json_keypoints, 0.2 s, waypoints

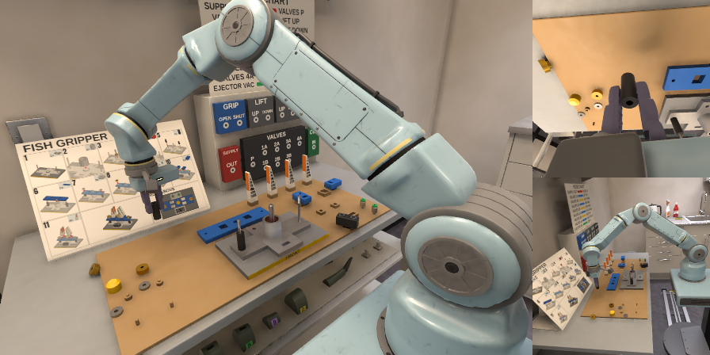R 620 229 112, 0 0 -100, 16 -99 0, 17. Base. Camera -29 343 410, 76 -53 -37, -59 -80 -6
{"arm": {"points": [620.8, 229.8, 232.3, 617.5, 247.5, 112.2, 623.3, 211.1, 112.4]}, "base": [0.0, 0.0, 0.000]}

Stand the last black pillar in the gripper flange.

{"arm": {"points": [587.9, 174.8, 262.3, 584.6, 189.1, 142.3, 590.3, 159.4, 142.4]}}
